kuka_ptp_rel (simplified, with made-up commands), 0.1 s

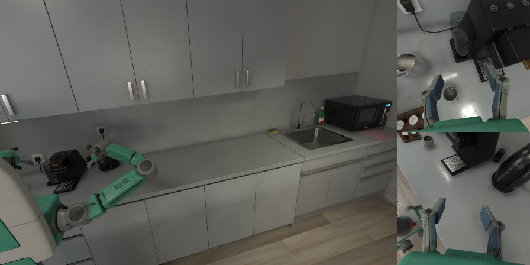R joints 136 71 73 123 110 59 10, 456 -272 255, 50 50 -70, 71 -71 0, 69. L joints 129 39 66 94 102 56 50, 631 203 246, 57 -26 -78, -14 -97 21, 81. Torso joints 224. Base. Camera -822 -685 876, 90 -23 -37, -28 -96 -7

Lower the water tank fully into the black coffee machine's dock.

END
